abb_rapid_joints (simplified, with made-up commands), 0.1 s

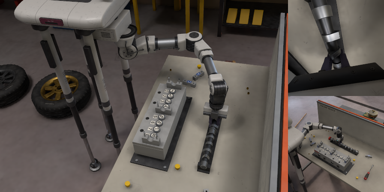R joints -26 90 95 90 86 78 26, 765 -217 848, -1 -14 -99, 100 1 -1, 23. Torso joints 622. Base. Camera 891 -1220 1997, -32 66 -68, 93 34 -11
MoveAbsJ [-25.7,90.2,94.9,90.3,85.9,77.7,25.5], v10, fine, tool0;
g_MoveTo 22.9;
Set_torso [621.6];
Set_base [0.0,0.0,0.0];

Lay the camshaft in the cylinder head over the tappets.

MoveAbsJ [-27.4,90.7,92.7,91.8,84.5,77.3,25.4], v100, fine, tool0;
g_MoveTo 9.8;
Set_base [0.0,-0.1,0.0];
